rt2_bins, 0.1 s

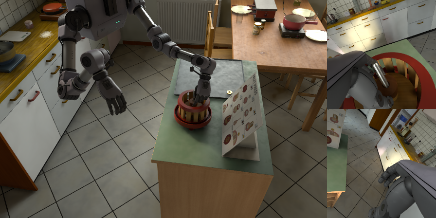R 500 -401 1168, 0 0 -100, 99 -17 0, 60, tips 15 9 125, 24 84 126, 5 84 125, -14 84 121, -36 84 110. L 634 52 937, -25 -15 -96, -59 80 3, 30, tips 16 -14 125, 23 -73 126, 5 -45 63, -12 -43 56, -28 -40 51. Base. Camera 1196 -955 1929, -46 58 -67, 80 60 -3

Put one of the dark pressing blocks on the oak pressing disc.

0 128 128 128 128 128 128 96 128 128 128 128 128 128 128 128 128 128 128 128 128 128 128 128 128 128 128 128 128 174 128 129 128 128 127 128 128 128 128 128 128 128 128 128 128 128 128 128
